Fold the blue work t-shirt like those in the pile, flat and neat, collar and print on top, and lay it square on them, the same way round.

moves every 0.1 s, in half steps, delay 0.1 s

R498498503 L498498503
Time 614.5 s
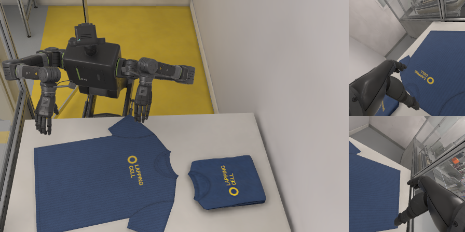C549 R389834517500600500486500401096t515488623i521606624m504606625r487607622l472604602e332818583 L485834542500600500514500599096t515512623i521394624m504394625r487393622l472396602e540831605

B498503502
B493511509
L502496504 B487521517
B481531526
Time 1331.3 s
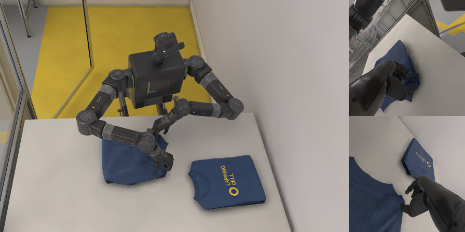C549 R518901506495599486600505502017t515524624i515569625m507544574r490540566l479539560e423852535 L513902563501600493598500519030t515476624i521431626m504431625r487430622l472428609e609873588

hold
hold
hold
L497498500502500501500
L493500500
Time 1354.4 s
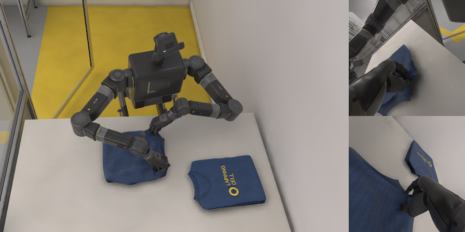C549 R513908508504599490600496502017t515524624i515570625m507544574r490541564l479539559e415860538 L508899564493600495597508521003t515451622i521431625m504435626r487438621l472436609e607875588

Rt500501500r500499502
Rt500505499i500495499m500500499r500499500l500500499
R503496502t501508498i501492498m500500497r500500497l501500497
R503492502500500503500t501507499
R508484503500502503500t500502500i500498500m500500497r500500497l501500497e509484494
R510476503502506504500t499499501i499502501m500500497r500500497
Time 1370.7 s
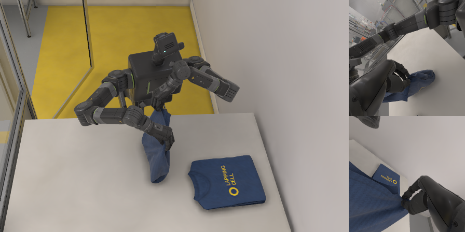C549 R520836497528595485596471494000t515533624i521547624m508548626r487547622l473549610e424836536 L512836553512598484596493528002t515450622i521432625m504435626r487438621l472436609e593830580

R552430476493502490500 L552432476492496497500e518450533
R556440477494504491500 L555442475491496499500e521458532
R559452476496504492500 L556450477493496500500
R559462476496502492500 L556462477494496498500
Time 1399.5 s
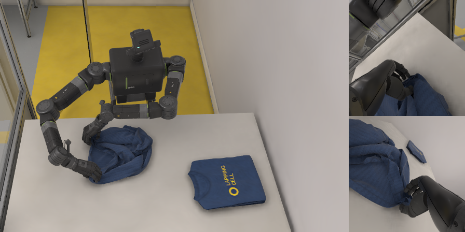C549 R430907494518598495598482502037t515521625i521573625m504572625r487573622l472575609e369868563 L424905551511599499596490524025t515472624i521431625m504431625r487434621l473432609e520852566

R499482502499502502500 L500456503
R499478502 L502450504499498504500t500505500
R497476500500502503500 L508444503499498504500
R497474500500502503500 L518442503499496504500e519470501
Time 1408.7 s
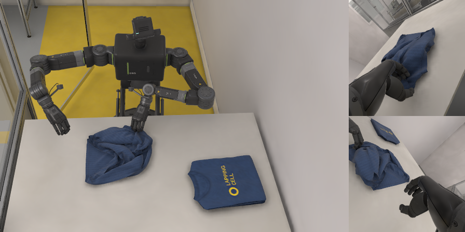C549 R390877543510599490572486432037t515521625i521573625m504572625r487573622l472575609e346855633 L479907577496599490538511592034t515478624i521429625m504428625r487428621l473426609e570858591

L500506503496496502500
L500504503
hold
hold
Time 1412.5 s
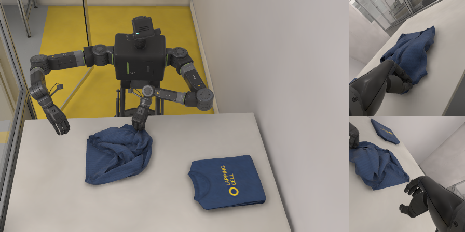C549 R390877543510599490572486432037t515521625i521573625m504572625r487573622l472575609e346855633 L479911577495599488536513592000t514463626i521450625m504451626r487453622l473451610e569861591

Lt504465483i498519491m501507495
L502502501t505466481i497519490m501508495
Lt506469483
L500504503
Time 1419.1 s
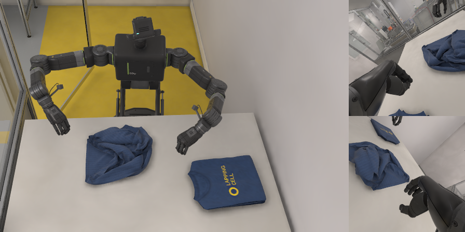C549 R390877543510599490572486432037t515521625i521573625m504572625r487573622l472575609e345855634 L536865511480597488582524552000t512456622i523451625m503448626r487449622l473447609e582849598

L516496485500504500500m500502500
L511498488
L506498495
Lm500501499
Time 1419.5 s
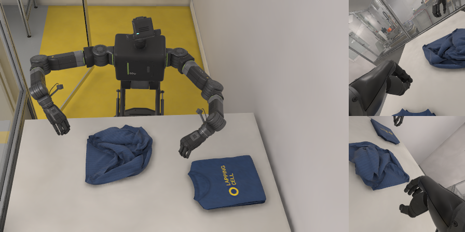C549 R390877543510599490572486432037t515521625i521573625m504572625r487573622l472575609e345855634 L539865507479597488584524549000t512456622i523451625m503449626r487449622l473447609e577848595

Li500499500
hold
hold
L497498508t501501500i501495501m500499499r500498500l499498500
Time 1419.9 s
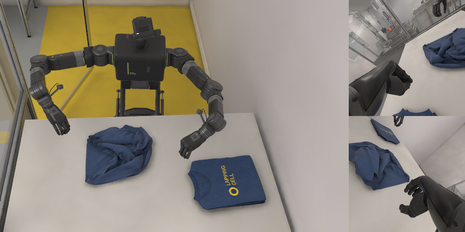C549 R390877543510599490572486432037t515521625i521573625m504572625r487573622l472575609e345855634 L540865507479597488584524549000t512457622i522452625m503449626r487449622l473447609e576848595

L491498516500498500500t501510502i502487503m499492501r500492500l499494500
L485498524501496498500t501520501i503479503m500484501r500481500l498483500
L481500530501494498500t501521501i501478502m501480501r501484500l500481500
L476500537501492498500i500483499m501488499r501491499
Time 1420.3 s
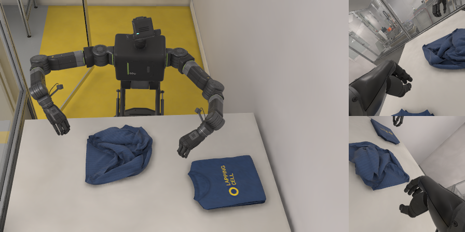C549 R390877543510599490572486432037t515521625i521573625m504572625r487573622l472575609e345855634 L538866509480597488583523550009t513466624i524444627m502441626r487440622l472440610e579849596

L470500542501490498500t501506500i498494497m501494499r500494500l501493499
L465502549501488498500i498496498e539502531
L458504554501486498500l500499500e537498531
L454506560503484500500e532496528
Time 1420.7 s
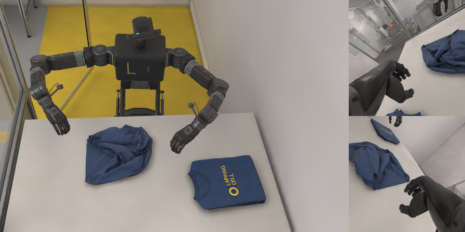C549 R390877543510599490572486432037t515521625i521573625m504572625r487573622l472575609e345855634 L532866517482598488580522556036t514480624i522429626m504428625r488428622l472425609e587850602

L447506566503484500500t501499501e529492528
L447512566502484497500i499500500e524490525
L446512565502484497500e515492516
L449512564504484498500
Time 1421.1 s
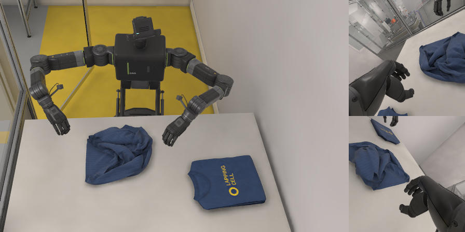C549 R390877543510599490572486432037t515521625i521573625m504572625r487573622l472575609e345855634 L522868529485598487574520565037t514479624i521427626m504428625r487428622l472425609e593849608

L449514564504482498500
L448514561502482497500
L448518561502484497500
L447516560504484498500
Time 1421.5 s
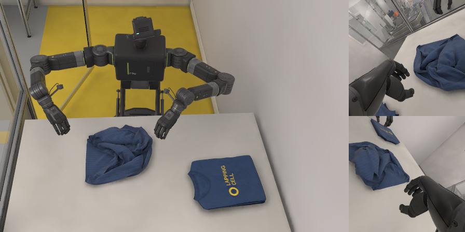C549 R390877543510599490572486432037t515521625i521573625m504572625r487573622l472575609e345855633 L511871541489599487566517574036t515479625i521427626m504428625r487428622l472425609e595847610

L449518560504482498500
L447522560504480498500
L445526562504478498500e468484472
L444530563506476499500e456482466
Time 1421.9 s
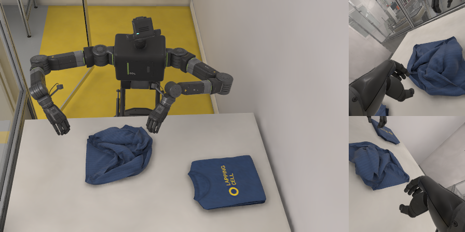C549 R390877543510599490572486432037t515521625i521573625m504572625r487573622l472575609e345855633 L501875553492599488556514581036t515479625i521427626m504428625r487428622l472425609e591845607

L444532563506476499500
L443540562507476497500
L445544559507476497500
L451546551504476498500
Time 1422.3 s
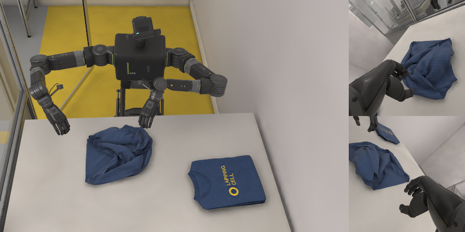C549 R390877543510599490572486432037t515521625i521573625m504572625r487573622l472575609e345855633 L489883565495599491542510590036t515479625i521427626m504428625r487428622l472425609e582843599

L458544544504478498500
L468544534504480498500
L475542524503482500500
L483542517503486500500e457514481
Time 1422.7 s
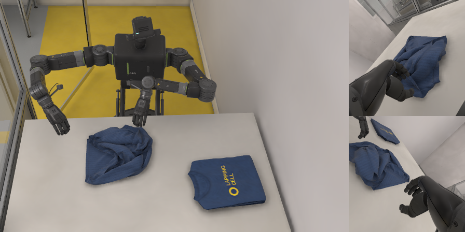C549 R390877543510599490572486432037t515521625i521573625m504572625r487573622l472575609e346855633 L481892574498600493528507596036t515479625i521427626m504428625r487428622l472425609e568845591

L486540512503488500500
L491538506503492500500
L494538505503494500500
L496534505500494500500
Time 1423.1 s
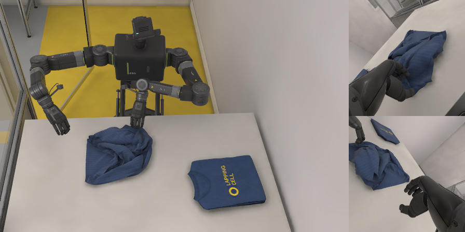C549 R390877543510599490572486432037t515521625i521573625m504572625r487573622l472575609e346855633 L477900576499600495520505598036t515479625i521427626m504428625r487428622l472425609e561848587

L496530505500496500500
L498522503500496500500
L499518502
hold
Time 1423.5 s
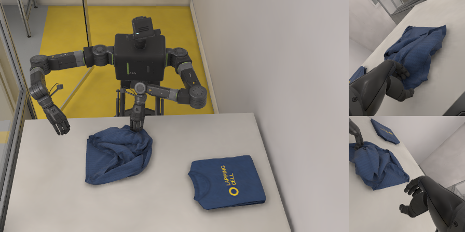C549 R390877543510599490572486432037t515521625i521573625m504572625r487573622l472575609e346855633 L476907577499600496516504599036t515479625i521427626m504428625r487428622l472425609e558852586

hold
L502498504
hold
hold
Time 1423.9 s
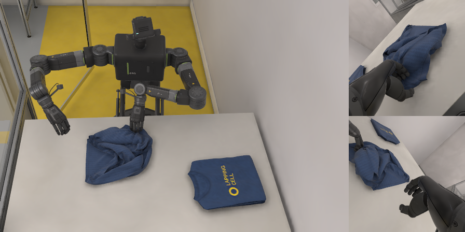C549 R390877543510599490572486432037t515521625i521573625m504572625r487573622l472575609e346855633 L476908577499600496516504599036t515479625i521427626m504428625r487428622l472425609e558853586

L502498501
L502500501
L502502501
L502504501
L502506501
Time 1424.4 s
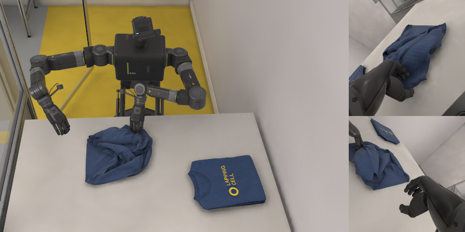C549 R390877543510599490572486432037t515521625i521573625m504572625r487573622l472575609e346855633 L476909577499600496516504599036t515479625i521427626m504428625r487428622l472425609e558854586

L502506501
L502506501
L502504501
L502506501
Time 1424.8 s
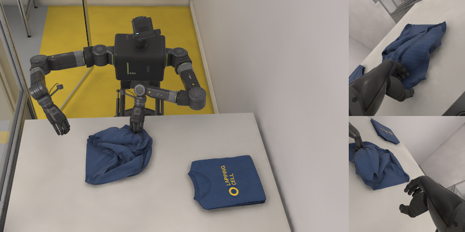C549 R390877543510599490572486432037t515521625i521573625m504572625r487573622l472575609e346855633 L476910577499600496516504599036t515479625i521427626m504428625r487427622l472425609e558855586

L502506501
L502506501
L502506501
hold
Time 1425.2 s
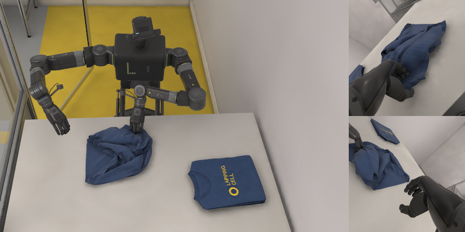C549 R390877543510599490572486432037t515521625i521573625m504572625r487573622l472575609e346855633 L476911577499600496516504599036t514479624i521427626m504428625r487427622l472425609e558856586

Li500501499
Lt501499500
hold
hold
Lt502499500
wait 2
Li500499501
L503504502500500500500t501495500i500503501m500504500r500505500l500504500
L502504501503500500500i500504500m500505500l500505500
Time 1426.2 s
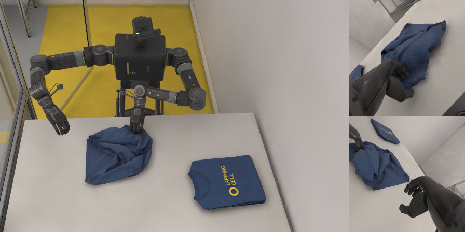C549 R390877543510599490572486432037t515521625i521573625m504572625r487573622l472575609e346855633 L476911576499600496516504599036t514479624i521428625m504428625r487428622l472425609e558856586

L502504501506500499500i500506500m500505500r500506500l500505500
L502504501506500499500t500495500i500506500m500505500r500506500l500505500
L502504504506500499500t500496500i500505500m500505500r500506500l500505500
Lt500496500i500506500m500505500r500506500l500505500
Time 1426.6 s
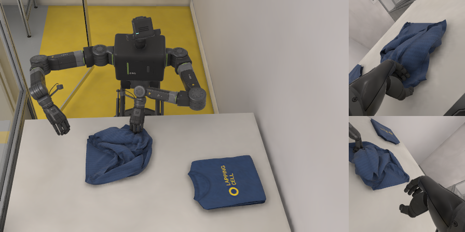C549 R390877543510599490572486432037t515521625i521573625m504572625r487573622l472575609e346855633 L476911576500600499516501599024t515473624i521434626m504435625r487435622l472432609e558856586

Lt500496500i500506500m500505500r500506500l500506500
L502506504t500496500i500506500m500504500r500506500l500505500
Lt500495500i500506500m500504500r500506499l500506500
Lt500495500i500506500m500504500r500506499l500506500
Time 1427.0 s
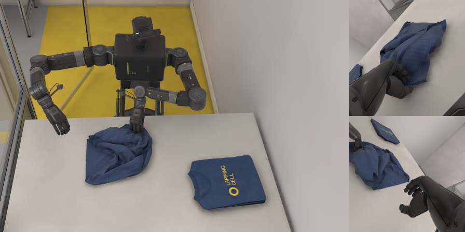C549 R390877543510599490572486432037t515521625i521573625m504572625r487573622l472575609e346855633 L476911576500600500516500599013t515469624i521441626m504441625r487442622l472439609e558856586

Lt500495500i500506500m500504501r500506500l500506500
Lt500495500i500506500m500504501r500505500l500506500
Lt499494500i500506499m500505500r500505500l500506500
Lt499494500i500507499m500506500r500505500l500506500
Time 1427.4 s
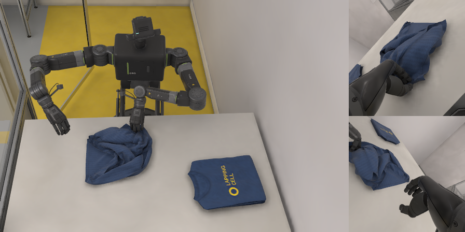C549 R390877543510599490572486432037t515521625i521573625m504572625r487573622l472575609e346855633 L476911576500600500516500599003t516464625i521447626m504446626r487449622l472447610e558856586

Lt499492499
Lt500492498i500504499m500502500
Lt501478492i499511496m501505497
Lt503466485i498517493m501508496
Lt504461480i497521490m501510494
L502504504m501510495
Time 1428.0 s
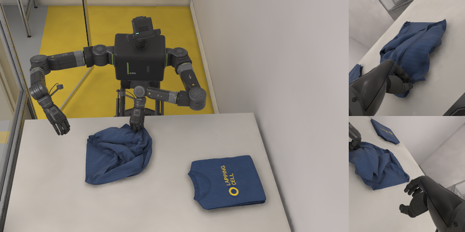C549 R390877543510599490572486432037t515521625i521573625m504572625r487573622l472575609e346855633 L476911576500600500516500599000t516463626i522449626m504449625r487453622l472451609e558856586

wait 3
L502498504
L503492502500502500500
L504480501497504500500
L506468499494506501500
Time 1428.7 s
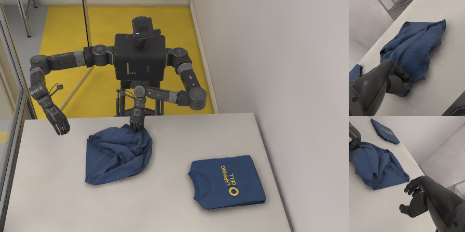C549 R390877543510599490572486432037t515521625i521573625m504572625r487573622l472575609e346855633 L476910576500600500517500599000t516462625i522449626m505449626r487453622l472451609e558855586

L507460500494508501500
L507460500494508501500
L507458497493508503500
L507458497493506503500
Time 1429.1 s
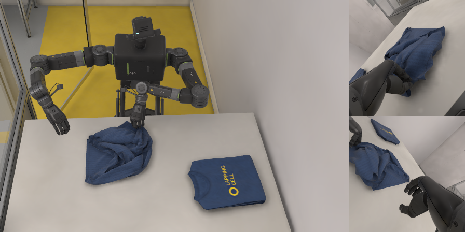C549 R390877543510599490572486432037t515521625i521573625m504572625r487573622l472575609e345855633 L477903576500600496522504598000t516462625i522449626m505449626r487453622l472451609e561852587

L507460497494506501500e515474506
L506464499494506501500e513474507
L504470501496506502500
L504478501
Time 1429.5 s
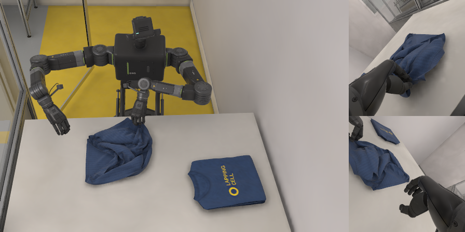C549 R390877543510599490572486432037t515521625i521573625m504572625r487573622l472575609e346855633 L478896575498600492526508596000t516462625i522449626m505449626r487453622l472451609e564847589

L504490501500502500500
hold
L502498501
hold
hold
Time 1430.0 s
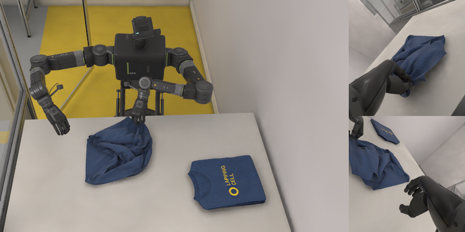C549 R390877543510599490572486432037t515521625i521573625m504572625r487573622l472575609e346855633 L478894575498600492527508596000t516462625i522449626m505449626r487453622l472451609e565846589

L504492501499502502500
L510484500497504500500
L517474497497506500500
L522466494497508500500
L529458491499510502500
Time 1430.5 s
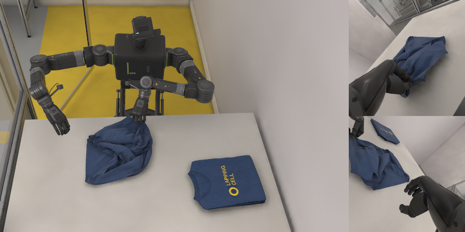C549 R390877543510599490572486432037t515521625i521573625m504572625r487573622l472575609e346855633 L480892574498600491529509595000t516462625i522449626m505449626r487453622l472451609e567845590

L533452489496512502500
L539446484496516502500
L544442477496518502500
L549442474496518502500
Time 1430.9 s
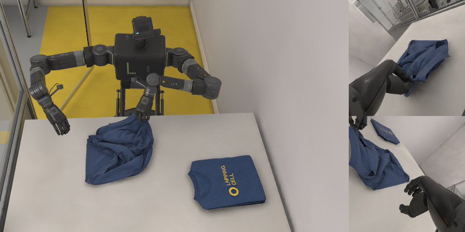C549 R390877543510599490572486432037t515521625i521573625m504572625r487573622l472575609e346855633 L486883572496599489537511592000t516462625i522449626m505449626r487453622l472451609e577842596

L551444470495518504500
L553450467495518504500e555496547
L555456465495520504500
L557460462496518502500
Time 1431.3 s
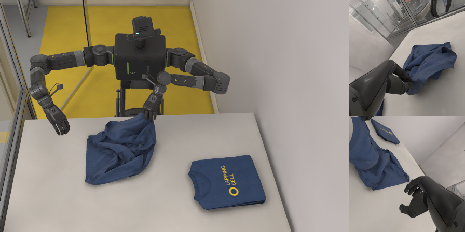C549 R390877543510599490572486432037t515521625i521573625m504572625r487573622l472575609e346855633 L495872565493599487548515586000t516461625i522449626m505448626r487453622l472451609e589841605

L558462458496516502500
L560466452496516502500
L560470447496516502500
L561472443496516502500
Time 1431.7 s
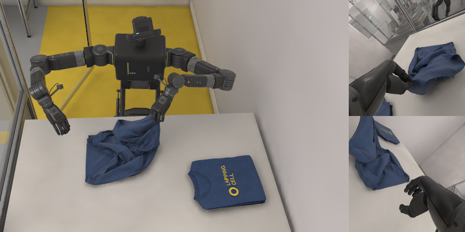C549 R390877543510599490572486432037t515521625i521573625m504572625r487573622l472575609e345855633 L506865557490598486558518580000t516461625i522449626m505448626r487453622l472451609e596843612

L561474440496516502500
L559482439496516502500
L555486438496516502500t504464482
L553492437498518503500
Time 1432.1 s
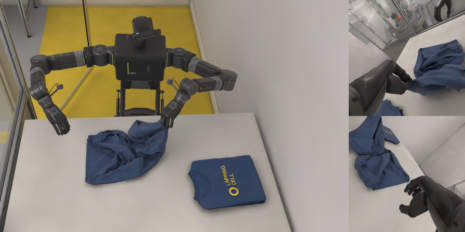C549 R390877543510599490572486432037t515521625i521573625m504572625r487573622l472575609e345855633 L518860544487598485566520572000t516461625i522449626m505448626r487453622l472451609e598845614

L550496438498518503500e487508483
L547502438497518500500
L543504440497518500500
L539508442497516500500
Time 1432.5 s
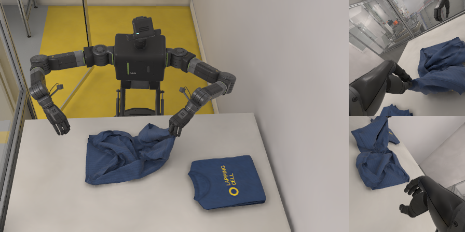C549 R390877543510599490572486432037t515521625i521573625m504572625r487573622l472575609e345855633 L527860531483598486574522563000t516460625i522449626m505448626r487453622l472451609e596847611

L534510446496514502500
L530510452497512500500
L526510457499512502500
L521508464499510502500m500507496
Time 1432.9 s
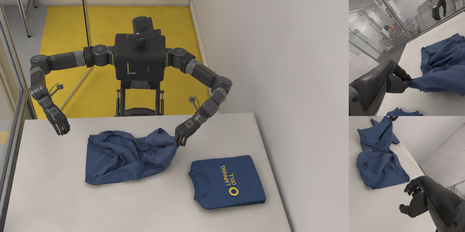C549 R390877543510599490572486432037t515521625i521573625m504572625r487573622l472575609e345855634 L534862520481597487580524555000t515455624i522449626m505452624r487453622l472451609e590849604

L517508470499508502500t505469483
L514506478498506499500
L509506484498504499500
L506502492
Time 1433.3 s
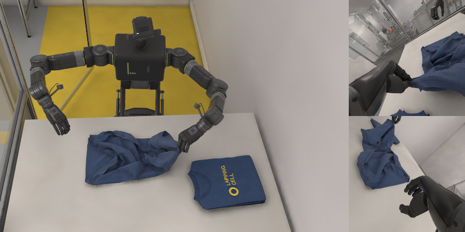C549 R390877543510599490572486432037t515521625i521573625m504572625r487573622l472575609e345855634 L537864513479597488583524549000t515455624i522449626m505452624r487453622l472451609e584850599

hold
hold
hold
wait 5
L506502505
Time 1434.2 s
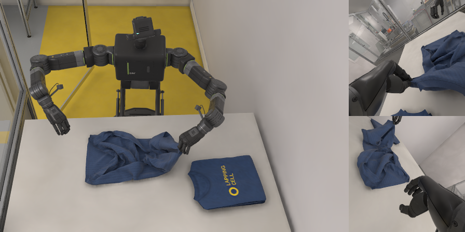C549 R390877543510599490572486432037t515521625i521573625m504572625r487573622l472575609e345855634 L538864512479597487584524549000t515455624i522449626m505452624r487453622l472451609e583850599

L511506508
L518514513502502501500
L520518517503502500500
L526526522501502498500
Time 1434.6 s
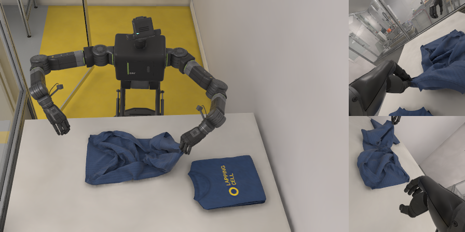C549 R390877543510599490572486432037t515521625i521573625m504572625r487573622l472575609e345855634 L540867513479597488584524549000t515455624i522449626m505452624r487453622l472451609e584851600

L532532523501502498500e528514523
L537540527501502498500
L536540529501502498500
L535542530501502498500
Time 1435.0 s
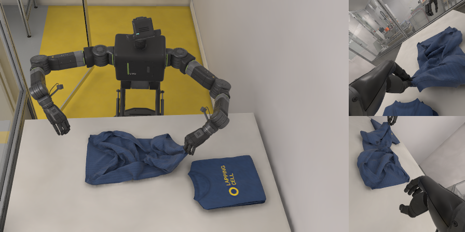C549 R390877543510599490572486432037t515521625i521573625m504572625r487573622l472575609e345855633 L547874518480597489585522548000t514455624i522449626m505452624r487453622l472451609e589854604

L534544532501504498500
L534546532504504498500
L532546531
L529546531502502497500
